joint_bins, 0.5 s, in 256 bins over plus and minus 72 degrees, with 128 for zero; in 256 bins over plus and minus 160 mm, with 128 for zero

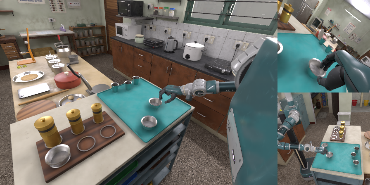R joints -64 45 34 120 -147 12 -156, 323 -432 74, 38 -2 -93, 92 -9 38, 22, tips 15 28 124, 24 65 125, 6 65 126, -10 40 66, -22 39 60. Torso joints 834. Base. Camera 207 234 559, 33 -76 -56, -90 -43 5

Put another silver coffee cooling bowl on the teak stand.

140 128 116 119 124 128 126 58 128 128 128 128 128 128 128 128 128 128 128 128 128 128 128 128 128 128 128
